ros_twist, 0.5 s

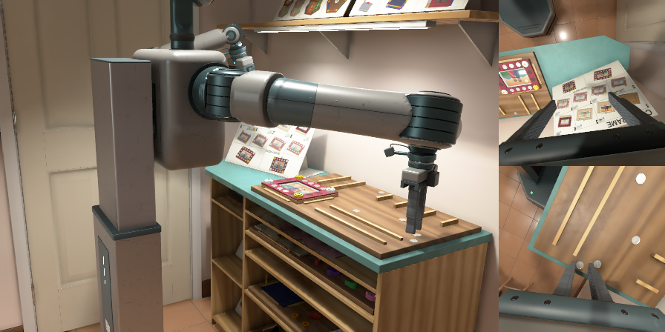R 549 -389 57, -1 0 -100, 94 34 -1, 30. L 525 464 314, 30 0 -95, 1 100 0, 128. Base. Camera -429 -1198 524, 48 84 -25, 87 -50 2

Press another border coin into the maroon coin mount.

right_twist: {linear: {x: 0.000, y: 0.000, z: -0.010}, angular: {x: 0.01, y: -0.01, z: 0.00}}
right_gripper: {position: 0.030}
left_twist: {linear: {x: 0.000, y: 0.000, z: 0.000}, angular: {x: 0.00, y: 0.00, z: 0.00}}
left_gripper: {position: 0.128}
cmd_vel: {linear: {x: 0.000, y: 0.000}, angular: {z: 0.000}}
